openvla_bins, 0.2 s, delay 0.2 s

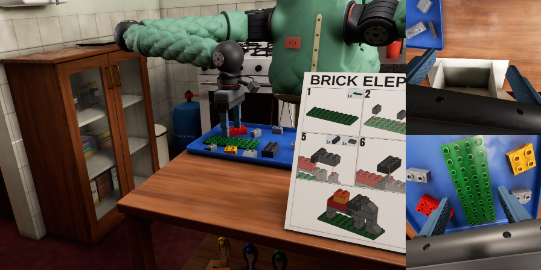R 84 -20 1059, 7 94 34, -48 33 -81, 73. L 489 -215 731, 7 94 34, 80 15 -58, 110. Camera 400, -7 -94 -34

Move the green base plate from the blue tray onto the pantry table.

128 128 128 128 128 128 169 128 128 128 128 128 128 255
